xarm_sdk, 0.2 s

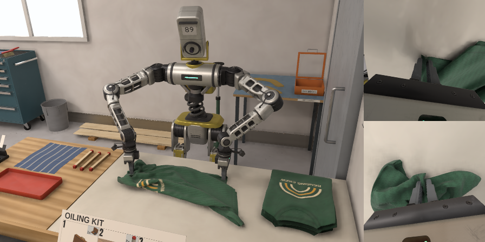R 453 -236 817, 1 1 -100, -96 -29 -1, 12. L 375 238 814, 1 0 -100, 100 4 1, 13. Base. Camera 1728 499 1729, -86 -30 -40, -31 95 -4
right.set_servo_cartesian([452.8, -235.7, 817.3, -179.2, 0.3, -73.1])
right.set_gripper_position(96)
left.set_servo_cartesian([375.0, 238.1, 814.4, 179.6, 0.0, 92.2])
left.set_gripper_position(101)
base.move(0.0, 0.0, 0.0)

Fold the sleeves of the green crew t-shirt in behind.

right.set_servo_cartesian([450.6, -236.0, 813.8, -179.9, 0.1, -73.6])
right.set_gripper_position(50)
left.set_servo_cartesian([374.3, 238.2, 811.5, 180.0, -0.2, 92.2])
left.set_gripper_position(47)
base.move(-0.1, 0.0, 0.0)
